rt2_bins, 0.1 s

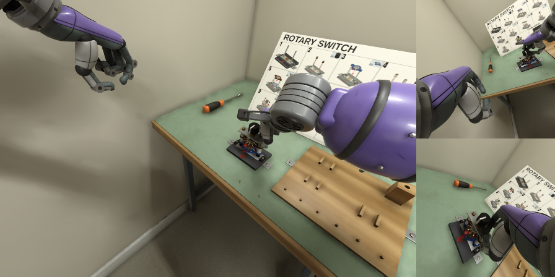R 564 49 64, 6 2 -100, 97 22 6, 0, tips 18 37 105, 19 57 108, 7 45 63, -10 42 56. L 400 334 235, 0 0 -100, -100 7 0, 7, tips 18 -31 107, 18 -63 108, 6 -43 74, -10 -40 66. Base. Head 25 42. Camera 180 35 394, 67 31 -67, 42 -91 0

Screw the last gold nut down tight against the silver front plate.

0 128 128 128 128 128 119 255 128 128 128 128 128 128 128 128 128 128 128 128 128 128 128 128 128 128 237 128 128 128 128 128 128 128 128 128 128 128 128 128 128 128 128 128
